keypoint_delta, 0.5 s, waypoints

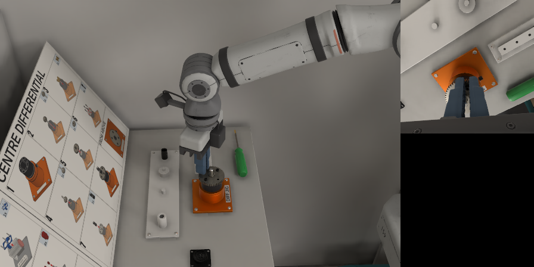R -9 716 725, 0 100 0, 41 0 91, 6. Base. Camera 794, -1 65 76, 100 2 0

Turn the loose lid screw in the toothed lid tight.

R506500504491500523509500477 B500500500
